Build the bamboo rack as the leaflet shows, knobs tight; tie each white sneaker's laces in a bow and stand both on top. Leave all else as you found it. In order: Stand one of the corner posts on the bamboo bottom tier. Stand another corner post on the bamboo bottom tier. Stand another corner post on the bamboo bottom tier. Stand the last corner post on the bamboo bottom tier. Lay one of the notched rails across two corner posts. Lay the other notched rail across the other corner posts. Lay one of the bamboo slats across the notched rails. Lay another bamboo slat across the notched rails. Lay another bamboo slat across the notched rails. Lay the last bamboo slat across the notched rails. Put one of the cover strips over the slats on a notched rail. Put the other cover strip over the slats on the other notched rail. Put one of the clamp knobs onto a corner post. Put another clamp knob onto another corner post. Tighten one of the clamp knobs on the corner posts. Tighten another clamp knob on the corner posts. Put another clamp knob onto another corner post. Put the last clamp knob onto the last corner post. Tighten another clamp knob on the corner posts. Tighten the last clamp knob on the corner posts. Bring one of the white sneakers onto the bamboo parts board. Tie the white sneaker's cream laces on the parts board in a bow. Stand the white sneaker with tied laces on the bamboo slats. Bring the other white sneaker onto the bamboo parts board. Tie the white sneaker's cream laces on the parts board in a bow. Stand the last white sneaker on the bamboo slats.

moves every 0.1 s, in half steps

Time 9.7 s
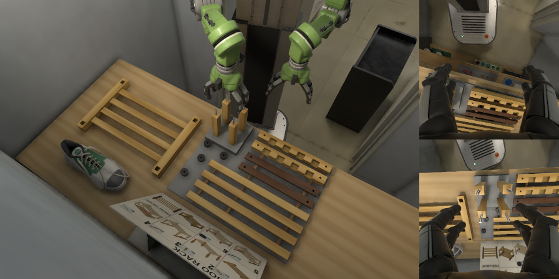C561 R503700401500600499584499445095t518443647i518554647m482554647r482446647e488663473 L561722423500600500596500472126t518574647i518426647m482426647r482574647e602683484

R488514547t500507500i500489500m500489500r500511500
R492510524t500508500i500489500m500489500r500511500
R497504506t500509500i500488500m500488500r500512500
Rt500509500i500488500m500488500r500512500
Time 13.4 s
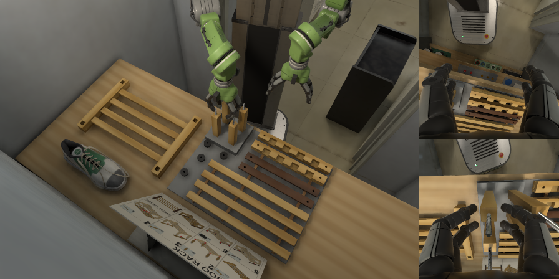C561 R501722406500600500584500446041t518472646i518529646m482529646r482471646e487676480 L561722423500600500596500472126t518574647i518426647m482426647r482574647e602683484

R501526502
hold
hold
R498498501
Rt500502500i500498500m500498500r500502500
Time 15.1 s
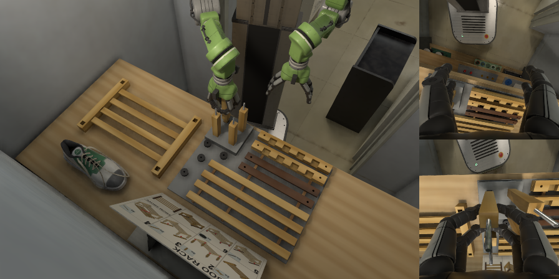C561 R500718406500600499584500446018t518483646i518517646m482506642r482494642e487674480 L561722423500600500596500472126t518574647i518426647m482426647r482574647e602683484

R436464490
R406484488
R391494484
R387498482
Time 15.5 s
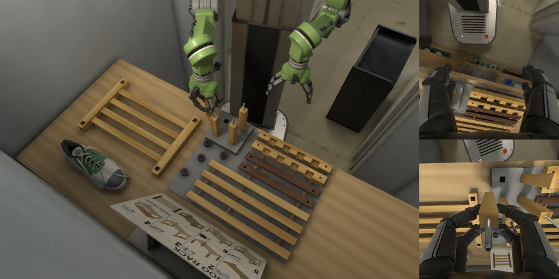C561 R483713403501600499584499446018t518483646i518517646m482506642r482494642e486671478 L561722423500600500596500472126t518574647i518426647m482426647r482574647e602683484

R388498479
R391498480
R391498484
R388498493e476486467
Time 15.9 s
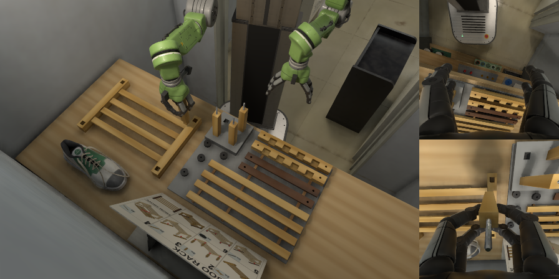C561 R459713400501600500584499446018t518483646i518517646m482506642r482494642e483669471 L561722423500600500596500472126t518574647i518426647m482426647r482574647e602683484

R386498502e472486472
R387498511e468490474
R387500513e463492472
R387500509e457490468
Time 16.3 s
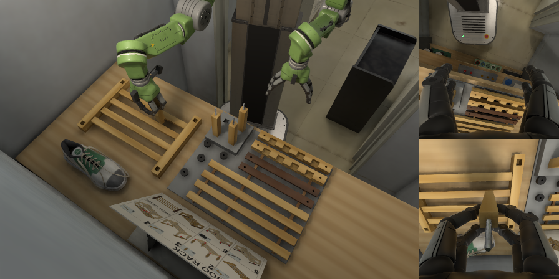C561 R439713401501600499584499446018t518483646i518517646m482506642r482494642e476667465 L561722423500600500596500472126t518574647i518426647m482426647r482574647e602683484

R386498502e449488463
R388498497e441486461
R388498493e435482457
R388498488
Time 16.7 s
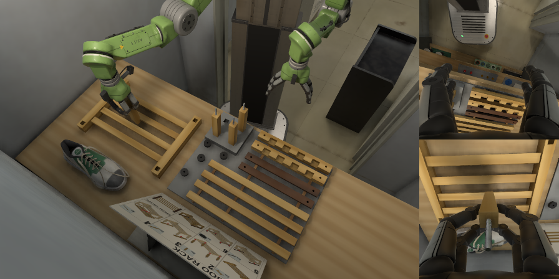C561 R412713402501600500584499446018t518483646i518517646m482506642r482494642e464663457 L561722423500600500596500472126t518574647i518426647m482426647r482574647e602683484

R388496484
R391496480499498503500
R391496477
R391496480
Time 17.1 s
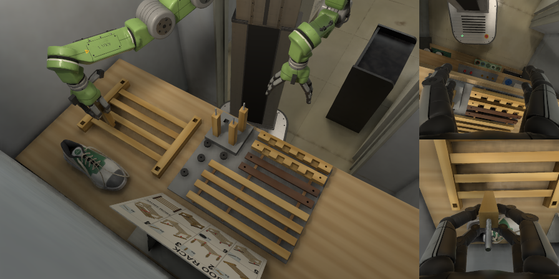C561 R391713399501600500585499447018t518483646i518517646m482506642r482494642e446657447 L561722423500600500596500472126t518574647i518426647m482426647r482574647e602683484

R393500494
R400504511
R419508526
R443508529
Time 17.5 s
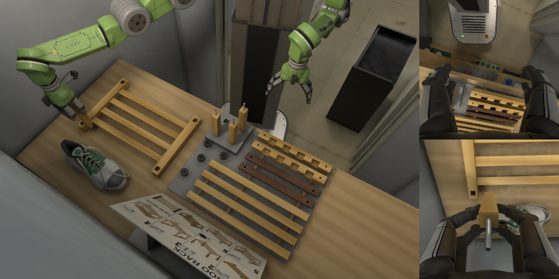C561 R367714400501600500585499447018t518483646i518517646m482506642r482494642e431648443 L561722423500600500596500472126t518574647i518426647m482426647r482574647e602683484

R472504519
R492498506
hold
hold
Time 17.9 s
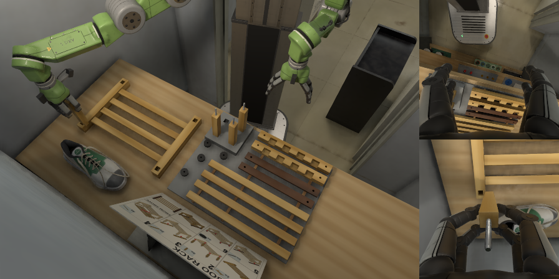C561 R363715402500600500585500447018t518483646i518517646m482506642r482494642e429648444 L561722423500600500596500472126t518574647i518426647m482426647r482574647e602683484

hold
hold
hold
R504494503
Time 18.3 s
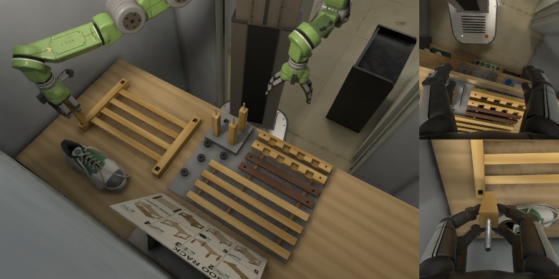C561 R363715402500600500585500447018t518483646i518517646m482506642r482494642e429648444 L561722423500600500596500472126t518574647i518426647m482426647r482574647e602683484

hold
hold
hold
hold
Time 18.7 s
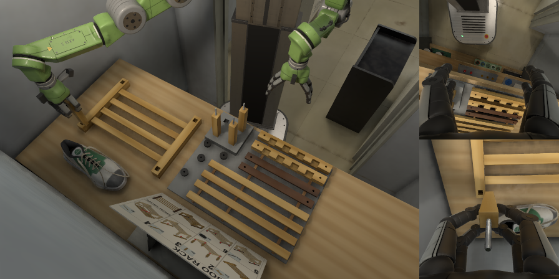C561 R364715402500600499585500447018t518483646i518517646m482506642r482494642e429648444 L561722423500600500596500472126t518574647i518426647m482426647r482574647e602683484

R488506511
R473516521
R470518525501500502500
R479518520
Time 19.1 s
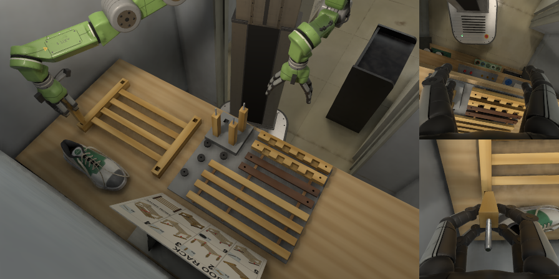C561 R358718406500600500585500447018t518483646i518517646m482506642r482494642e425646445 L561722423500600500596500472126t518574647i518426647m482426647r482574647e602683484

R488514511
R497510504
R505508502
hold
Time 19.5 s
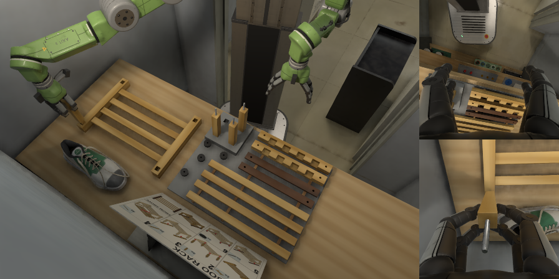C561 R357720407499600500585501447018t518483646i518517645m482506642r482494642e424646445 L561722423500600500596500472126t518574647i518426647m482426647r482574647e602683484

hold
hold
R503498501
R503492501
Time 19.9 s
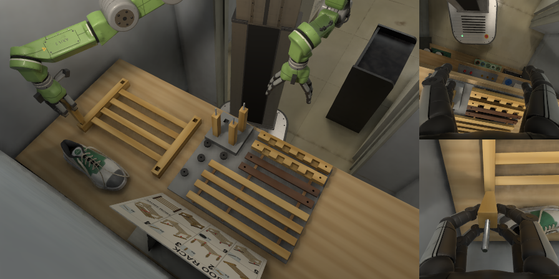C561 R357719407500600500585501447018t518483646i518517645m482506642r482494642e424646445 L561722423500600500596500472126t518574647i518426647m482426647r482574647e602683484

R503494501500500500500
R503500501
R503504501
R503506501
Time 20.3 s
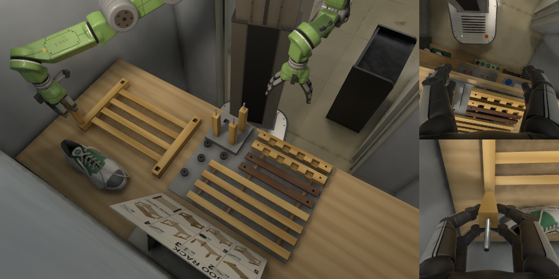C561 R357720406500600500585501447018t518483646i518517645m482506642r482494642e424646445 L561722423500600500596500472126t518574647i518426647m482426647r482574647e602683484

hold
hold
hold
R503506501
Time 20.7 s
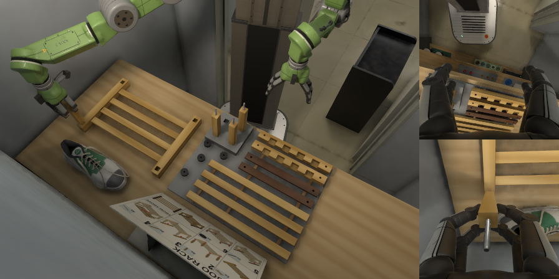C561 R357721406499600500585501447018t518483646i518517645m482506642r482494642e424646445 L561722423500600500596500472126t518574647i518426647m482426647r482574647e602683484

R504514503
R504520503
R501516502
R503510501
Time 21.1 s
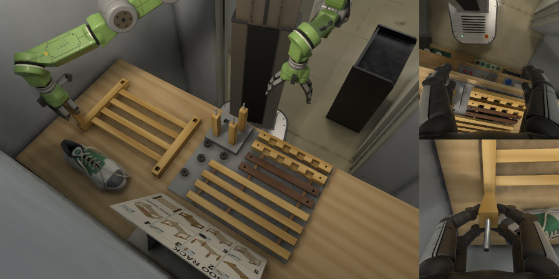C561 R357725406500600500585501447018t518483646i518517645m482506642r482494642e423646444 L561722423500600500596500472126t518574647i518426647m482426647r482574647e602683484

hold
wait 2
Rt500513495i500483494m500492496r500508496
Rt500504499i500494499m500497499r500503499
Rt500499500i500501500m500501500r500499500
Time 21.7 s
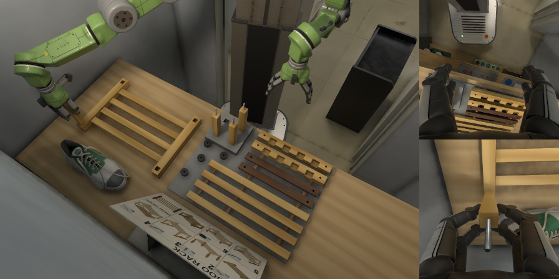C561 R357725406499600500585501447019t518483646i518518646m482506642r482494642e423646444 L561722423500600500596500472126t518574647i518426647m482426647r482574647e602683484

Rt500499500i500501500m500501500r500499500
Rt500498500i500501500m500502500r500498500
Rt500498500i500501500m500502500r500498500
Rt500494500i500505500m500508501r500492501
